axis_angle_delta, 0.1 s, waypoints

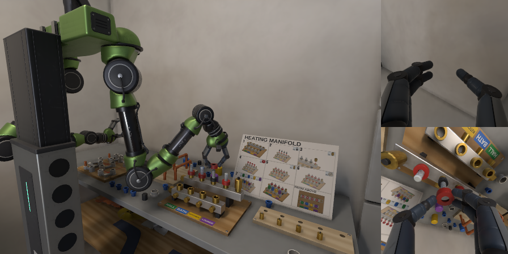R 351 -455 180, 14 17 -98, -61 79 5, 26, tips 0 -22 145, 12 22 146, -12 21 147. L 394 221 285, 88 0 47, 47 0 -88, 44, tips 0 31 145, 12 -30 147, -12 -30 147. Base. Camera -390 -838 481, 81 56 -17, 57 -82 0

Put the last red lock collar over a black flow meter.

right position: 0.0 0.0 -3.0; gripper: 1.1; thumb: 0.0 1.0 -0.3; index: 0.0 -0.6 -0.2; middle: 0.0 -0.9 -0.3
left position: 0.0 0.0 0.0; rotation: 0.72 -0.69 0.04 0.1; gripper: 4.4; thumb: 0.0 0.0 0.0; index: 0.0 0.0 0.0; middle: 0.0 0.0 0.0
base: 0.0 0.0 0.0
